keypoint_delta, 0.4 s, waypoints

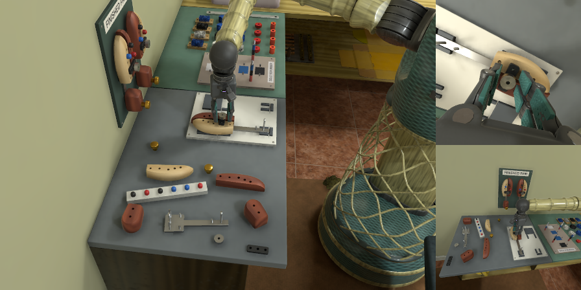R 29 874 1010, 1 100 0, -100 1 -5, 34. Base. Camera 953, 1 71 70, 100 -2 0

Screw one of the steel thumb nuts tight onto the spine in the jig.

R500500500482500538519500461 B500500500
